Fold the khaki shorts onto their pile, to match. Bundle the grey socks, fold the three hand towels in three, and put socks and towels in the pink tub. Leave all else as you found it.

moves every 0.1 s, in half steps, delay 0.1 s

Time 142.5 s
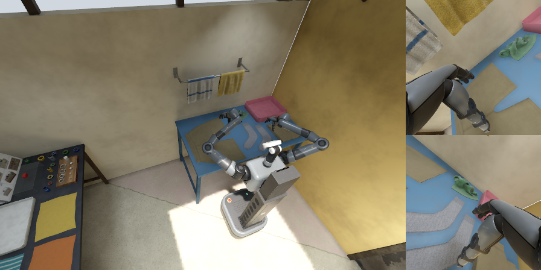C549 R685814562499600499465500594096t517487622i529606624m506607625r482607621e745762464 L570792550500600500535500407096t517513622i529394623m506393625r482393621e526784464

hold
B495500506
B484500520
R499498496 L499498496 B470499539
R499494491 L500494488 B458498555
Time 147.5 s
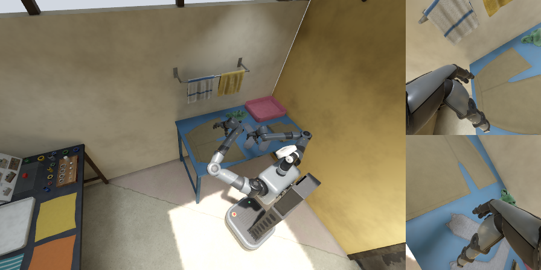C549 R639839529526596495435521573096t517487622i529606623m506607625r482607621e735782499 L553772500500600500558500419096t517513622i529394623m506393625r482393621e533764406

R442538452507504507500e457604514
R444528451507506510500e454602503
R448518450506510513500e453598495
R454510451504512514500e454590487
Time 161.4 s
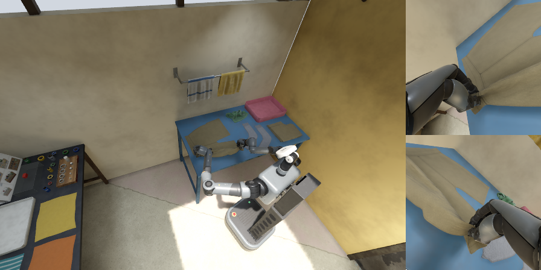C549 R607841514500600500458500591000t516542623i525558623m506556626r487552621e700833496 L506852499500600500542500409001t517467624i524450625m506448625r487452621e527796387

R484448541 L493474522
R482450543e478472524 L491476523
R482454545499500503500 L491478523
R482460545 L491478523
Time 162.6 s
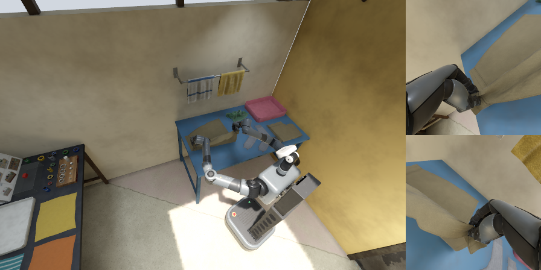C549 R594817546500600500458500591000t516542623i525558623m506556626r487552621e682815509 L499838516501600500542499409001t517467624i524450625m506448625r487452621e531792406

R481486548 L490490525
R487492535 L495492518
R494496516 L497494509
hold
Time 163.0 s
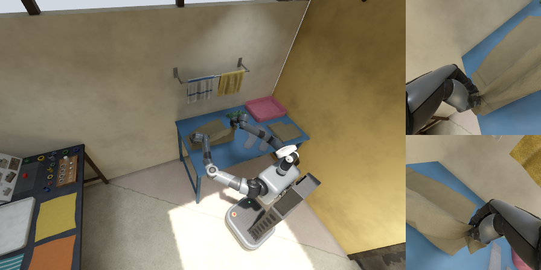C549 R590814555500600500458500591000t516542623i525558623m506556626r487552621e677810510 L498836522501600500542499409001t517467624i524449625m506448625r487452621e534791413

hold
hold
hold
hold
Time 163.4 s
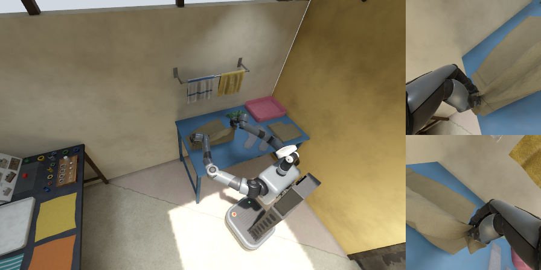C549 R590814555500600500458500591000t516542623i525558623m506556626r487552621e677810510 L498836522501600500542500409001t517467624i524449625m506448625r487452621e534791414

R500498500
hold
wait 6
R503500498 L501500497 B501500499
R504500495 L504500495 B502500499
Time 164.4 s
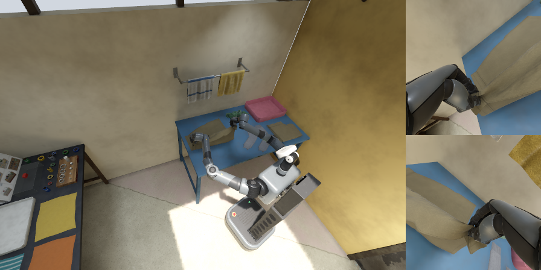C549 R590814555500600500458500591000t516542623i525558623m506556626r487552621e677810510 L497836522500600500542500409001t517467624i524449625m506448625r487452621e534791414

R504500495 L505500492 B504500499
R503498491 L503500491 B505500500
R505498490 L505500490 B506500500
R508500487 L508500487 B507500499
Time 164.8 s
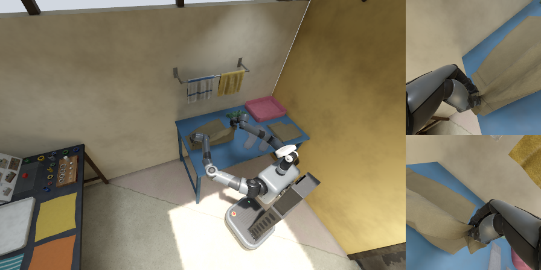C549 R590814555500600500458500591000t516542623i525558623m506556626r487552621e677811511 L497836522500600500542500409001t517467624i524449625m506448625r487452621e532792413

R513500487e516502502 L510498486 B508500499
R515500486 L512500485e490492478 B509500499
R512500482 L512500482e489492476 B511500499
R513498480 L514500481e491498475 B512500499
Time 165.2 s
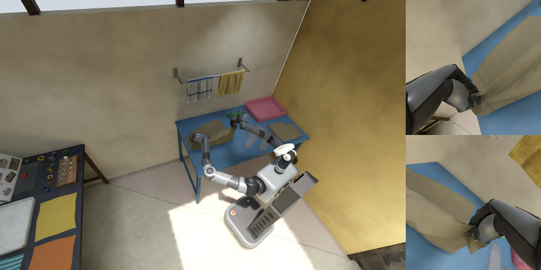C549 R590814555500600500458500591000t516542623i525558623m506556626r487552621e677812514 L498836522500600500542500409001t517467624i524449625m506448625r487452621e529791411

R513498480 L513500480e491500475 B512500499
R515500479 L515500479e493504474 B513500499
R518500476 L518498476e493504474 B514500500
R517498475 L516500473e491496468 B515500499
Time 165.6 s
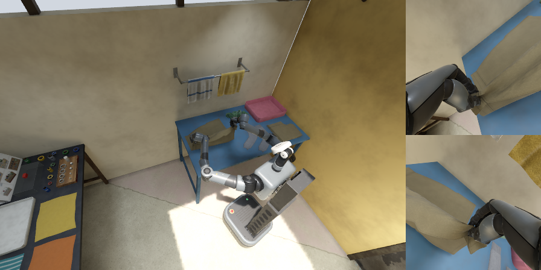C549 R590814555500600500458500591000t516542623i525558623m506556626r487552621e677813518 L498836522500600500542500409001t517467624i524449625m506448625r487452621e523791410

R515500476 L516500473 B515500499
R517500475 L517500475 B515500499
R519500474 L517500472 B516500500
R519498471 L519498471 B517500500
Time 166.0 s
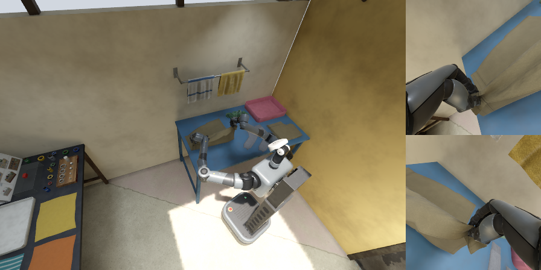C549 R590814555500600500458500591000t516542623i525558623m506556626r487552621e677816522 L498837522500600500542500409001t517467624i524449625m506448625r487452621e518791409

R519498471 L520498472 B517500500
R519500474 L519500474 B516500499
R521500474 L520500472 B516500499
R522500471 L522500471 B517500500
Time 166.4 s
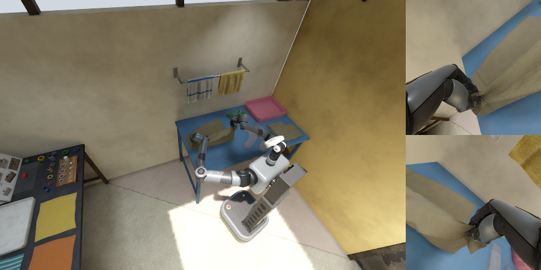C549 R590814555500600500458500591000t516542623i525558623m506556626r487552621e675818527 L498836522500600500542500409001t517467624i524449625m506448625r487452621e512790408

R519498471 L519498471 B517500500
R516500473 L516500473 B516500500
R517500472 L516500473 B516500500
R519498474 L517500472 B516500500
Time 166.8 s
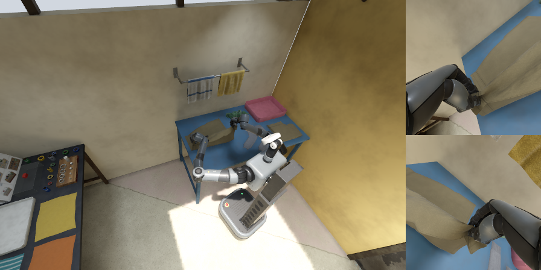C549 R590814555500600500458500591000t516542623i525558623m506556626r487552621e674820532 L498836522500600500542500409001t517467624i524449625m506448625r487452621e508789408

R518500476 L519500474 B515500500
R517500475 L516500477 B514500499
R517498475e517496501 L515500476 B514500500
R515498479e522486505 L516498477 B513500500
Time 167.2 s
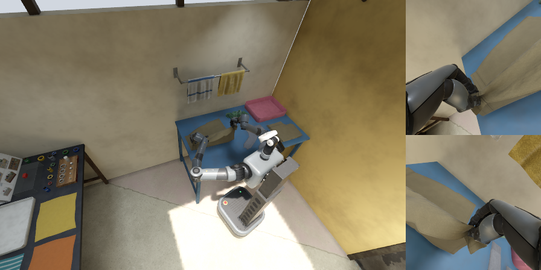C549 R590814555499600500458500591000t516542623i525558623m506556626r487552621e672822536 L498837522500600500542500409001t517467624i524449625m506448625r487452621e504788408

R514500481e522486505 L516498480 B512500500
R514500481e519488504 L514500481 B511500500
R512498482e517490504 L510500482 B511500500
R511498483e516490502 L511498483 B510500500
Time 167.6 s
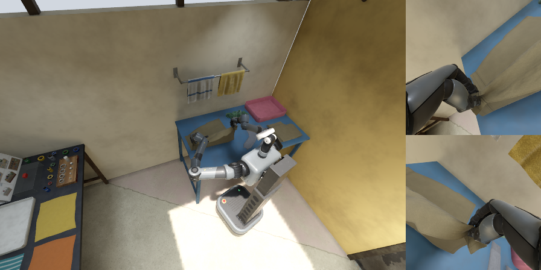C549 R591814555499600500459500591000t516542623i525558623m506556626r487552621e674820541 L498837522500600500542500409001t517467624i524449625m506448625r487452621e501787408

R509500485e513490501 L510500486 B508500500
R508500487e511492502 L508500487 B507500500
R510498489e508494502 L508498490 B506500501
R507498493e507496500 L505498492 B505500501
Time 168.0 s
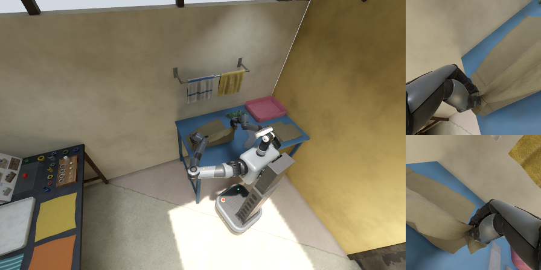C549 R591814555500600500459500591000t516542623i525558623m506556626r487552621e675818545 L498837522500600500542500409001t517467624i524449625m506448625r487452621e499786409

R504498495e504496499 L503500493 B504500500
L504500495
R501500497
hold
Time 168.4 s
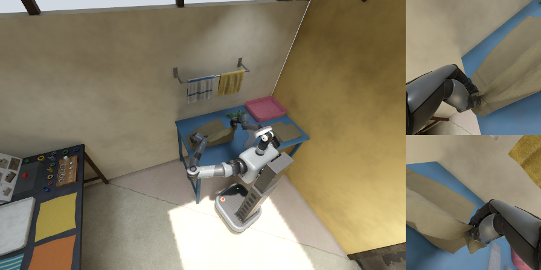C549 R590814555500600500459500591000t516542623i525558623m506556626r487552621e675817546 L498836522501600500542500409001t517467624i524449625m506448625r487452621e498785409

L499498498
hold
hold
hold
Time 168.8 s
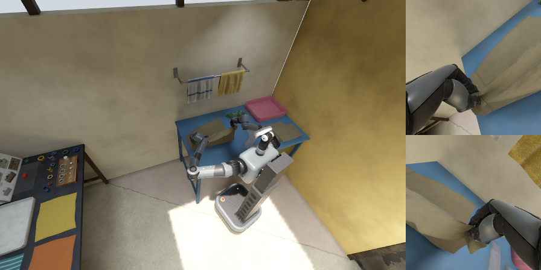C549 R591814555500600500459500591000t516542623i525558623m506556626r487552621e675817546 L498836522501600500541500409001t517467624i524449625m506448625r487452621e498785409

hold
hold
hold
hold
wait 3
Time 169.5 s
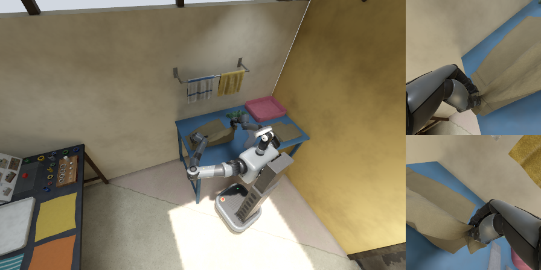C549 R591814555500600500459500591000t516542623i525558623m506556626r487552621e675817546 L498836522501600500542500409001t517467624i524449625m506448625r487452621e498785409

hold
R494502513e509484506 L497502507
R488506529497500499500e515468512 L494502513497500499500
R482510545494500499500e514456515 L491506523494500499500
R476514559493500497500e514448517 L488508529493500497500
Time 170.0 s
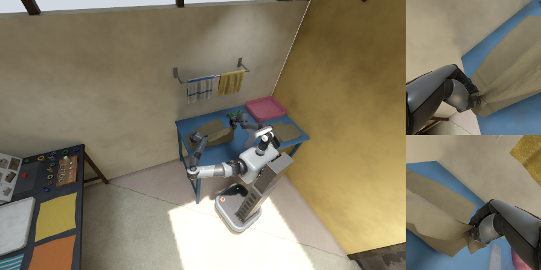C549 R589815559500600498458502591000t516542623i525558623m506556626r487552621e677814548 L497837524501600499542498409001t517467624i524449625m506448625r487452621e498786410

R474516562493500497500e505454516 L486510530493500497500
R475518561494500499500e492476510 L488510529494500499500
R476520559494500499500 L489512527494500499500
R476524559494500499500 L489512527496500498500
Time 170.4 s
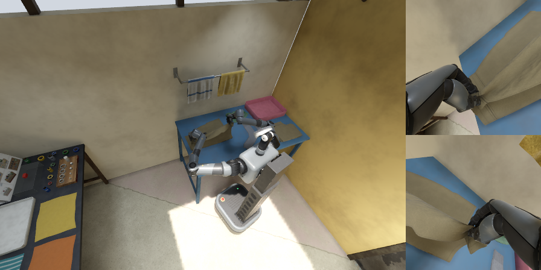C549 R583819572503600493459507591000t516542623i525558623m506556626r487552621e677805551 L495839530503600494541493409001t517467624i524449625m506448625r487452621e497788419

R475526557496498498500 L489512527496500498500
R477528556496498498500 L490514525493500497500
R477530553494500499500 L490516525493500497500
R479534552494500499500 L492516524494500499500
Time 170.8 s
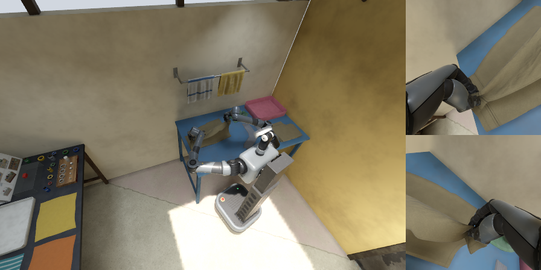C549 R578825585505599489458512590000t516542623i525558623m506556626r487552621e672805552 L492842536505599489541488410001t517467624i524449625m506448625r487452621e498791427

R479538552494500499500 L491518523494500499500
R479542552496500498500 L491520523496500498500
R480542549496500498500 L491520523496500498500
R480546546494500499500 L490522521494500499500
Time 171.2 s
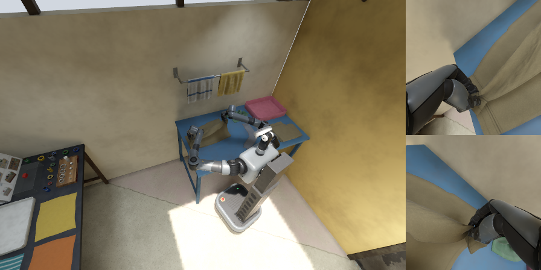C549 R573834596507599485459517589000t516542623i525558623m506556626r487552621e665806552 L490847541507599485541484410001t517467624i524449625m506448625r487452621e499793434

R482546545494500499500 L491524520493500497500
R482550543496500498500 L493524522493500497500
R482550543496502498500 L491522520
R483552540496502498500 L490524518496500498500
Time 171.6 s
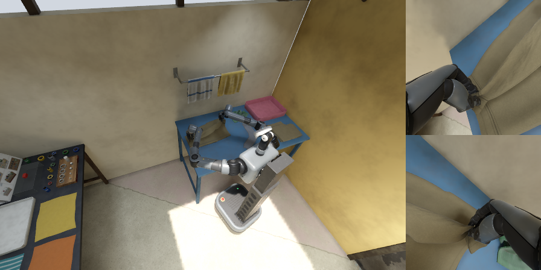C549 R569844605509598481459522589000t516542623i525558623m506556626r487552621e656807552 L489852546509598481541479411001t517467624i524449625m506448625r487452621e501795442

R485552536497500499500 L492526517496500498500
R486554533497500499500 L493526519494500499500
R490544528497500499500 L495520515
R493532519497500499500 L497514509497500499500
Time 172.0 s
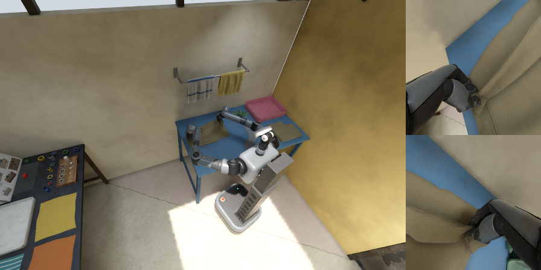C549 R565856613511597477459525588000t516542623i525558623m506556626r487552621e646808551 L487858549511597477540475412001t517467624i524449625m506448625r487452621e504798449

R498516508 L497508502
hold
hold
hold
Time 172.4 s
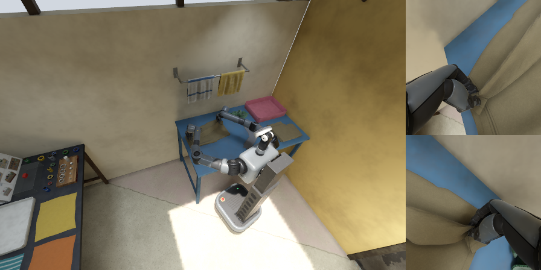C549 R564859615511597476459526588000t516542623i525558623m506556626r487552621e642808550 L486859550511597476540474412001t517467624i524449625m506448625r487452621e506798451

hold
hold
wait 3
R499500503 L499500503m500513493
R497500507t505528485i499488495m500490495r500504501 L497500507t504465483i499518491m500507495r500495501
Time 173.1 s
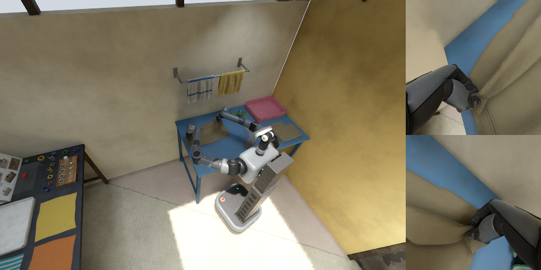C549 R565859615511597476459526588000t516542623i525558623m506556626r487552621e642808550 L486859550511597476540474412001t517467624i524449625m506448625r487452621e506798451

R495500508503500501500t502501498i501506501m500508499r499514502 L495500508t501490496i501492501m500488500r498479502
R497500507t500472502i502523502m500523500r498525501 L497500507t500518500i503472501m500471501r497469502
R499500506t500464501i502526501m500527499r498526500 L497498507t500527500i503470500m500475500r497470499
R497498507501500502500t500467501i502521500m500521499 L498498508t500531500i502477498m500483499r498483498
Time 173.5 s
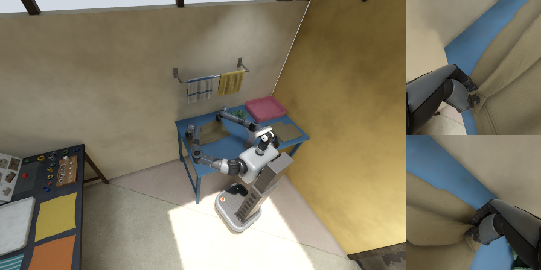C549 R564859616511597477459525588010t517539622i525565625m506564625r486565622e641807550 L486859551511597476541474412010t517465623i525439626m506436625r486434624e506798453

R496498505t500485499i501509499r499510499 L500498507t500515500i501487498m500489499r499491498
R496500505503500501500i500502500 L497500507t500504500i500495499m500493500
R496500505t500500499 L497500507m500496500
R497500507t500501500 L497500507
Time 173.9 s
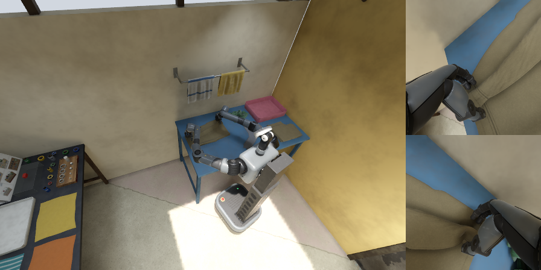C549 R563859618510597478459524588061t517508624i527585624m506585624r484584621e640807549 L485859553511597476540474412060t517493624i527415625m506416625r484415622e507798455

R497500507 L497500507
R497500507501500502500 L497500507
R497500507 L497500507
R497500507503500501500 L499498506
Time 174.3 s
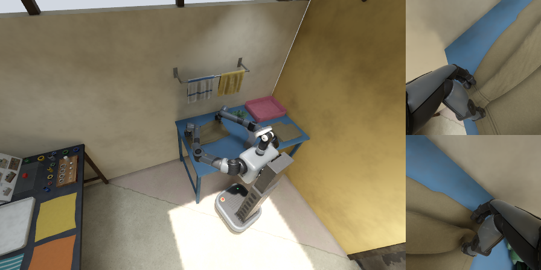C549 R563859619509597479459523588060t517509624i527585625m506585624r484585621e638806549 L484859555511597476540474412060t517492624i527415625m506415625r484415621e509798457

R497498507 L497498507
R497498507 L497500507
R496500505 L497500507
R496500505503500501500 L497500507
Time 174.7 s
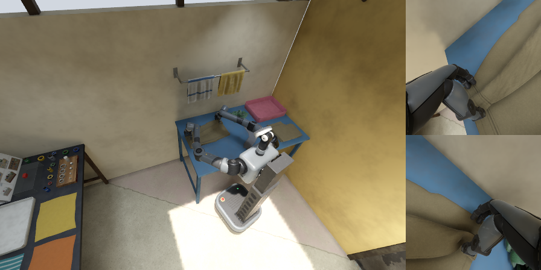C549 R562859621509598480459522589060t517509624i527585625m506585624r484585621e636805549 L484859556511597476540474412060t517492624i527415625m506415625r484415621e510798459

hold
hold
hold
hold
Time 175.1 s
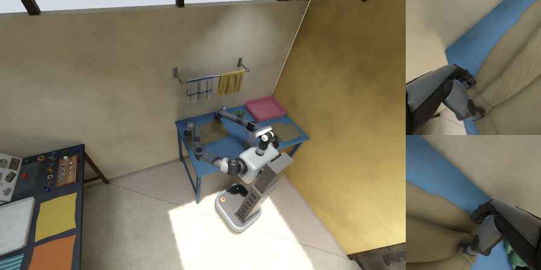C549 R561859622509598481459521589060t517509624i527585625m506585624r484585621e635805548 L483859557511597476540474412060t517492624i527415625m506415625r484415621e511798460

hold
R498488494504500502500 L508486497507500503500
R497474485510498505500 L516474495513498506500
R496466472520498509500 L527466490520496509500e467492443
R495468463524498511500 L536468489527496511500
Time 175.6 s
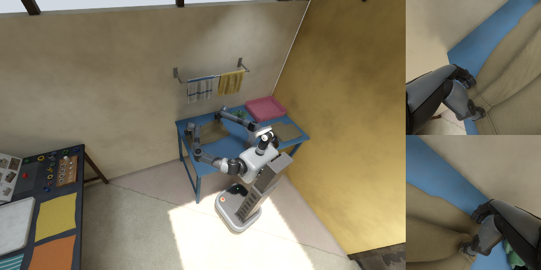C549 R561857620507599485458517589060t517509624i527585625m506585624r484585621e640807549 L485857557509598481541479411060t517492624i527415625m506415625r484415621e508798455

R493482457525498512500 L541482490528498513500
R492496451525496512500 L543496493528498513500
R492504443525496512500 L547502496528496513500
R494504439525496512500 L548502497528496513500
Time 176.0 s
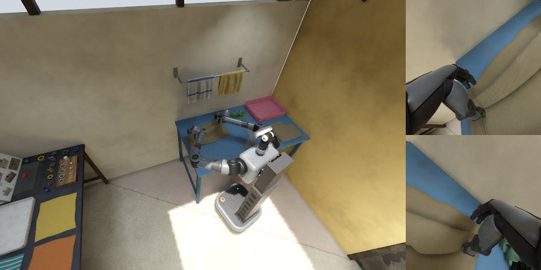C549 R559852611498600504456495589060t517509624i527585625m506585624r484585621e654813549 L493852556499600501544502410060t517492624i527415625m506415625r484415621e502799442

R495504441525496512500 L546502497528496513500
R494506447524496511500 L542504499528496513500
R493514457521496510500 L532512501524498511500
R494522468515498509500e517520486 L524522504518498510500
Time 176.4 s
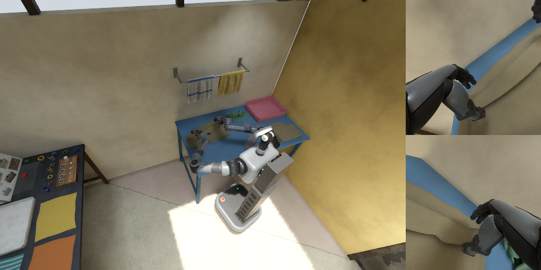C549 R558853599488597523455474585060t517509624i527585625m506585624r484585621e663821546 L503852556488597522546525415060t517492624i527415625m506415625r484415621e503807435

R492530481508500505500 L515530505
R496536491503500501500 L507536503503500501500e508518502
R498526497 L501526502e503508501
hold
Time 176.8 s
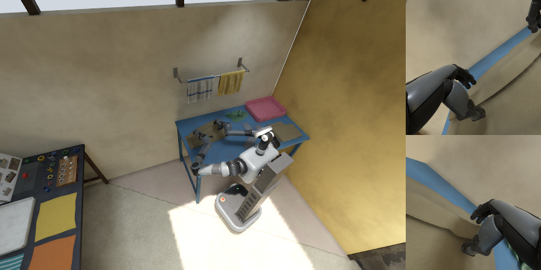C549 R556858595484594530455466582060t517509624i527585625m506585624r484585621e665825543 L506858557484594530545534418060t517492624i527415625m506415625r484415621e505814434

hold
hold
hold
R499500506 L498500504
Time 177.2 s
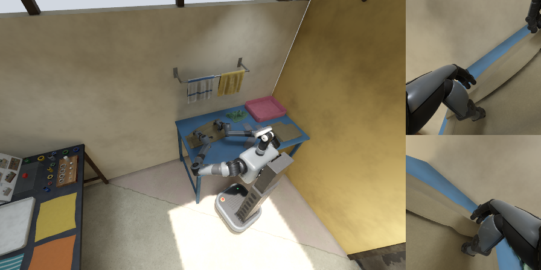C549 R556860594484594530455466582060t517509624i527585625m506585624r484585621e665826543 L506859557484594530545534417060t517492624i527415625m506415625r484415621e505814434

R495500510 L494500509
R491500515 L493498514
R491500520 L490500518
R491498523 L490500521
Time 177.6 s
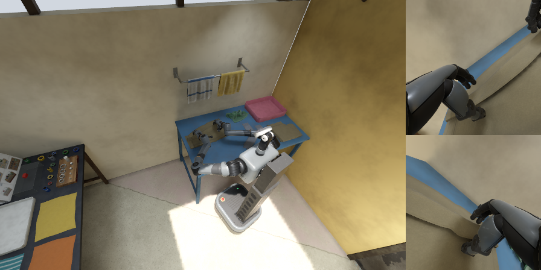C549 R555860596484594530455466582060t517509624i527585625m506585624r484585621e663825543 L505859559484594530545534417060t517492624i527415625m506415625r484415621e506814435

R488498522 L490500521
R488500522 L491498520
R491500523 L490500518
R491498523 L489500519
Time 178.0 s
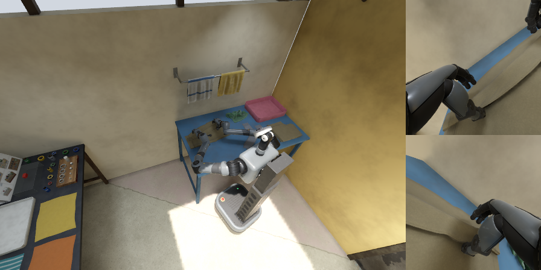C549 R552860601484594530455466582060t517509624i527585625m506585624r484585621e660824544 L503859563484594530545534417060t517492624i527415625m506415625r484415621e507814439

R490500521 L490498521
R488500522 L490498521
R489500524 L491500520
R491500523 L489500519
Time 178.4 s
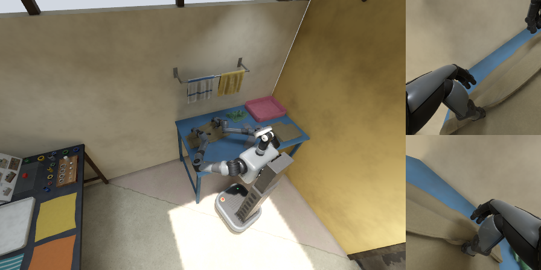C549 R550860606484594530455466582060t517509624i527585625m506585624r484585621e656823544 L501859568484594530545534417060t517492624i527415625m506415625r484415621e508814443

R490500521 L490500521
R488498522e483488504 L491500520
R488500522e482486505 L490500518
R489498524 L491500520
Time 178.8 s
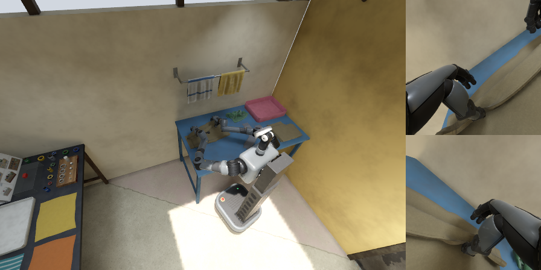C549 R548860611484594530455466582060t517509624i527585625m506585624r484585621e652822545 L498859572484594530545534417060t517492624i527415625m506415625r484415621e510814448

R490500521 L490500518
R492500517 L491500515
R495500510 L493500512
R497498507 L497498507
